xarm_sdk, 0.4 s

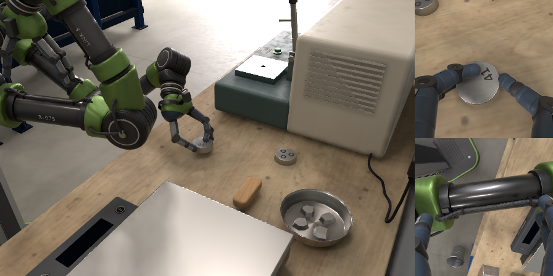R 250 -284 1181, -3 1 -100, 91 -41 -3, 126, tips 0 -75 146, 12 74 147, -12 74 147. L 604 -279 934, 43 -60 -67, -87 -48 -13, 35, tips 0 26 144, 12 -12 142, -12 -40 147. Camera 444 -1104 1541, 17 80 -58, 97 -23 -2
right.set_servo_cartesian([250.2, -284.4, 1181.3, -178.4, 0.1, 66.1])
right.set_gripper_position(850)
right.move_thumb(0.0, -74.8, 145.6)
right.move_index(11.5, 73.6, 146.7)
right.move_middle(-11.5, 73.6, 146.7)
left.set_servo_cartesian([604.0, -279.0, 934.1, -169.0, -46.9, -69.4])
left.set_gripper_position(234)
left.move_thumb(0.0, 25.9, 144.0)
left.move_index(11.5, -12.3, 142.2)
left.move_middle(-11.5, -39.5, 147.0)

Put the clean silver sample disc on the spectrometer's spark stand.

right.set_servo_cartesian([249.9, -284.5, 1181.4, -178.4, 0.1, 66.1])
left.set_servo_cartesian([641.4, -245.7, 1019.7, -169.1, -46.8, -65.7])
left.set_gripper_position(133)
left.move_thumb(0.0, 7.5, 138.3)
left.move_index(11.5, -9.7, 141.2)
left.move_middle(-11.5, -4.8, 138.1)
